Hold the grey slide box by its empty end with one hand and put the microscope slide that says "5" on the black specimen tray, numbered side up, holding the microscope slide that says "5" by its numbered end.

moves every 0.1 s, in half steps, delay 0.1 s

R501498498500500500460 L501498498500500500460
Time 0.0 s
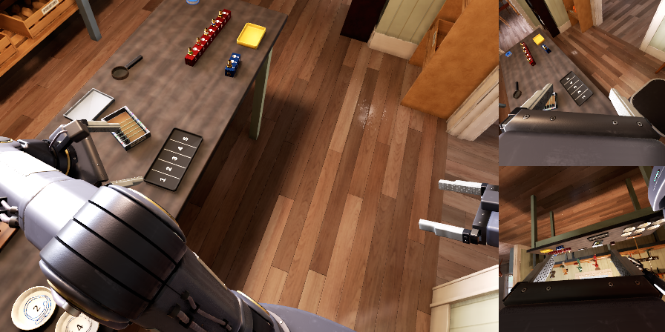C558 R600644325433559545440492421110e629572231 L446642345553565555546532417110e475570274

R495500497501498498460 L499500502500500500460
R487500498505492496460 L494504508499498502460
R474502499510484493500 L485512521500496503500
R461502499514478488460 L476522537499494504500
R452504498518474486460 L471528548499494504460
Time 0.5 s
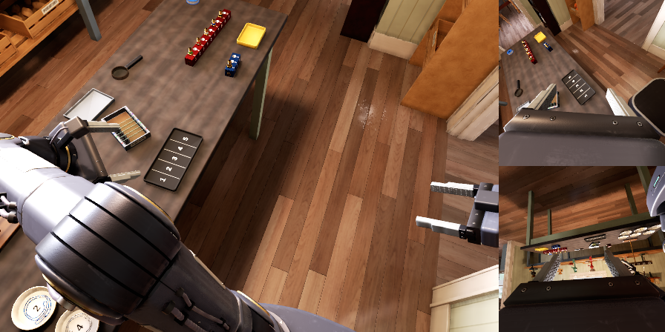C558 R594645325432560542448500415072e629572232 L443645349550566555548532418083e472572277

R450504499518472486460 L466530554498492506460
R450504499518470486460 L464532558498490506460
R450504499519470484465 L464534558498490506460
R450504499520470485500 L464534558498492506471
R450504499519470487500 L464532558498492506500
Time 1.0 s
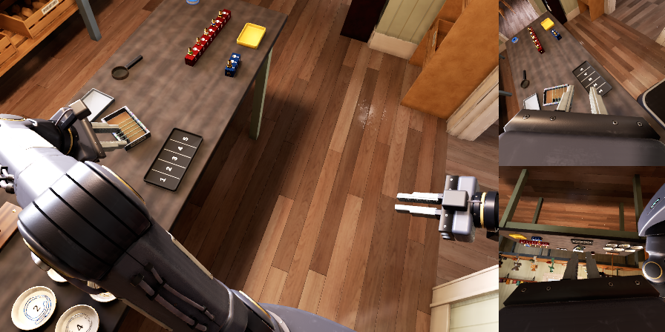C558 R581646326430563534474521406005e629572237 L434654365543570557552533421016e462579286

R451504500519470487500 L464532558498490506500
R451504500518472486500 L464532558498490506500
R451504497518472486500 L464532558500490507500
R450504499519470487500 L464532558500492507500
R452502498519470487500 L466530554498492506500
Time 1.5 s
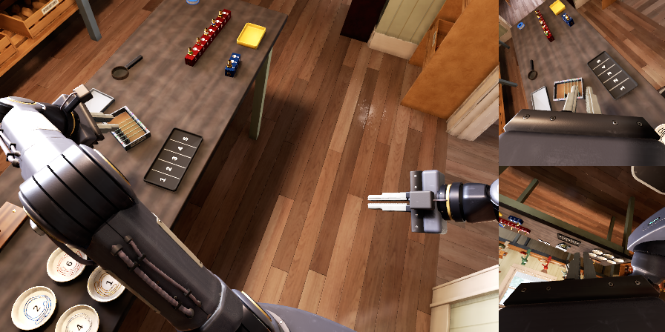C558 R567648326430567525504539408005e628573244 L424663381535573559556534425016e455588297

R452504498519472487500 L465530556498490506500
R451504497519472487500 L464530558498490506500
R452504498519472487500 L465530556498490506500
R453504501521470488500 L465532556500492507500
R451504500519470487500 L465532556500492507500
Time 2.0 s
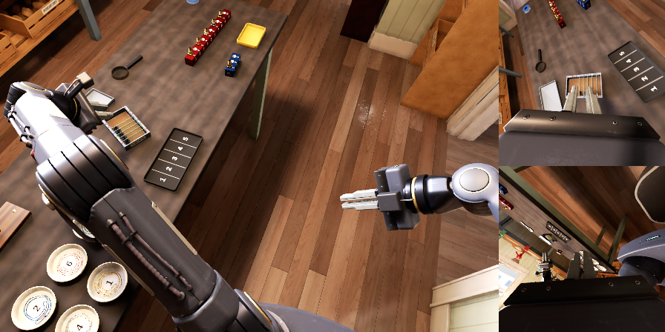C558 R554649326433572519533552422005e625573251 L414672397526576559560535428016e450601309

R452504498518472488500 L466532554498490506500
R450504499520470489500 L466532554498490506500
R452504498520470489500 L471534548498492506500
R451504500521470488500 L478540541499494504500
R453504501519472487500 L487540532500496503500
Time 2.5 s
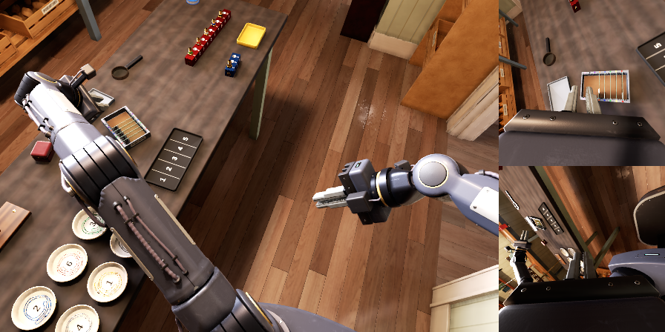C558 R540651327437576514558559445005e620575260 L406682411518579559563537432016e447619320

R454504499518472488500 L494538523500498503500
R460502498517476490500 L498530513
R472502498512482494500 L501518506
R487500498507490497500 L502506501
R497498498
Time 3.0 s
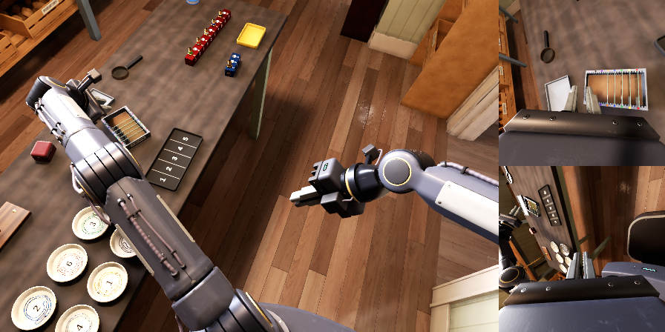C558 R531652327440579512572560464005e614575265 L405689415517579559563537432016e446627323

R500498497
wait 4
R502498497
R503498495 L502494494
L503494492
hold
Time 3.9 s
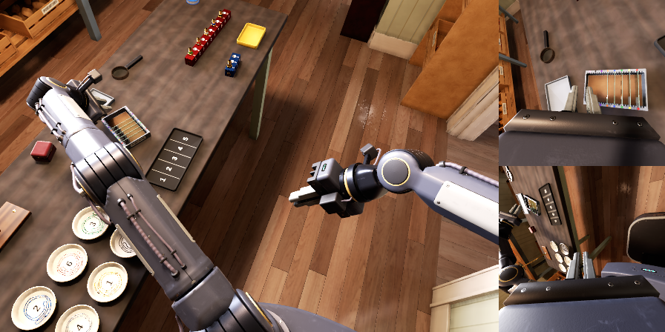C558 R531652327440579512572560464005e614575265 L405689415517579559564537432016e447626323

hold
hold
L500506500
L499514502502500501500
L496526502503498502500
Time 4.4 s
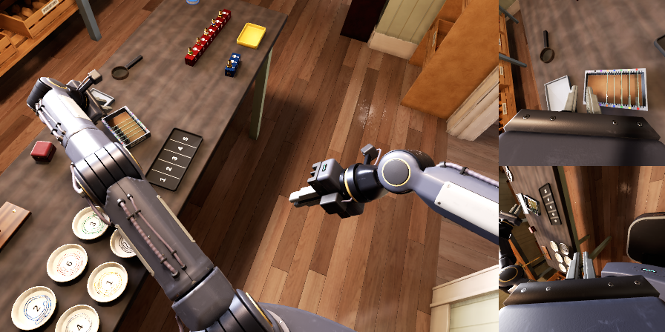C558 R531652327440579512572560464005e614575265 L405691415517579560563538432016e446627323

L495534504
L496536502502500501500
L498530503
L500524500502500501500
L501520498
